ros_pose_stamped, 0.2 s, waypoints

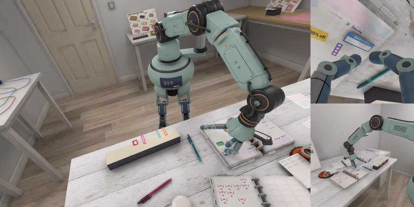R 554 212 802, -5 -29 -96, 46 -86 23, 80, tips 0 -10 148, 18 10 147, -98 57 127. Base. Camera 942 23 1353, -78 -14 -62, -6 99 -14
pose: {position: {x: 0.5542, y: 0.2119, z: 0.8023}, orientation: {x: 0.962, y: 0.229, z: -0.060, w: 0.134}}
gripper: {position: 0.0799}
thumb: {thumb_x: 0.0000, thumb_y: -0.0104, thumb_z: 0.1484}
index: {index_x: 0.0180, index_y: 0.0100, index_z: 0.1468}
middle: {middle_x: -0.0975, middle_y: 0.0567, middle_z: 0.1268}
base: {forward: 0.0000, left: 0.0000, turn_left: 0.000}

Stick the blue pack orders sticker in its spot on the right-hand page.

pose: {position: {x: 0.5556, y: 0.2048, z: 0.8012}, orientation: {x: 0.946, y: 0.291, z: -0.083, w: 0.119}}
gripper: {position: 0.0800}
index: {index_x: 0.0182, index_y: 0.0100, index_z: 0.1468}
middle: {middle_x: -0.0977, middle_y: 0.0569, middle_z: 0.1266}
base: {forward: 0.0000, left: 0.0002, turn_left: 0.000}
